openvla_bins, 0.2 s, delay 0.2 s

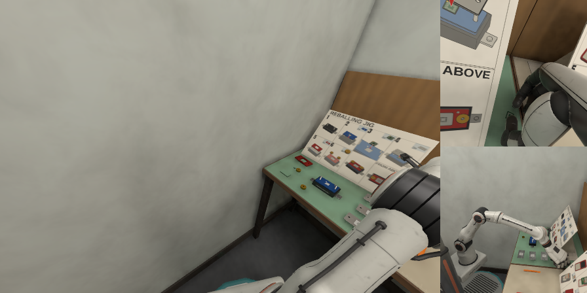R 812 247 663, -4 72 69, 100 -1 8, 7, tips 25 46 154, 25 88 157, 9 62 106, -14 57 94, -31 55 84. Base. Camera 589, 0 -83 -56

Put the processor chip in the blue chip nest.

128 131 131 128 128 128 13 128 128 128 128 128 128 128 128 128 128 128 128 128 128 128 128 128 128
